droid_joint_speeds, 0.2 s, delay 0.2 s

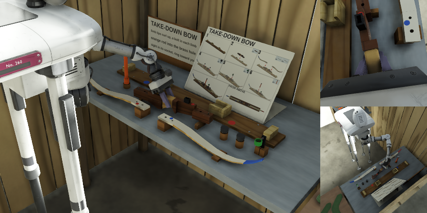R joints -64 100 106 108 -124 -49 54, 722 -17 850, 7 -54 -84, -99 -14 1, 32. Torso joints 612. Base. Camera -316 -922 1682, 62 58 -53, 69 -73 1

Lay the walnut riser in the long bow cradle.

[0.27, -0.02, -0.18, -0.52, -0.11, -0.46, 0.21, 1.00, 0.001, 0.000, 0.000, 0.00]
